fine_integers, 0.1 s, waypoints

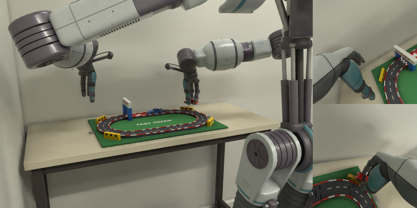R 652 -32 66, 1 -1 -100, 67 -74 2, 25, tips 21 34 153, 30 79 154, 6 79 154. L 640 482 138, 1 1 -100, -100 -4 -1, 111, tips 21 8 153, 30 -123 155, 6 -124 155. Base. Camera -653 627 418, 91 -33 -25, -34 -94 -1
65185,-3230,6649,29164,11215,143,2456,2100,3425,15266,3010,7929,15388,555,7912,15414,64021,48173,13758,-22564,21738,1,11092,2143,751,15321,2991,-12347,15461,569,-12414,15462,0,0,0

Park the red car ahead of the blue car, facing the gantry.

65763,4426,7173,27626,14593,192,987,2197,4467,15030,2998,7338,15217,564,7533,15291,63933,48131,13778,-22544,21686,44,11138,2152,781,15282,2988,-12354,15458,615,-12418,15448,-36,36,6
